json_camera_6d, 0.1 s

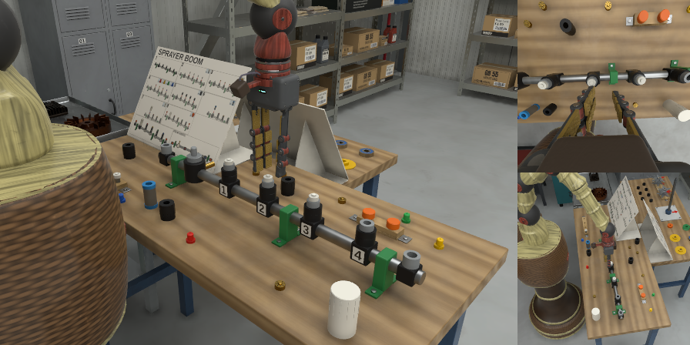R 25 -19 930, 0 90 43, 72 30 -63, 35. Base. Camera 558, 0 -90 -43
{"arm": {"position": [0.025, -0.019, 0.930], "rotation": [0.697, -0.309, 0.647, 0.717, 0.301, -0.628], "gripper": 0.035}, "base": [0.000, 0.000, 0.000]}

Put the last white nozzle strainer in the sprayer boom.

{"arm": {"position": [-0.027, -0.032, 0.956], "rotation": [0.696, -0.308, 0.648, 0.718, 0.308, -0.624], "gripper": 0.035}, "base": [0.000, 0.000, 0.000]}
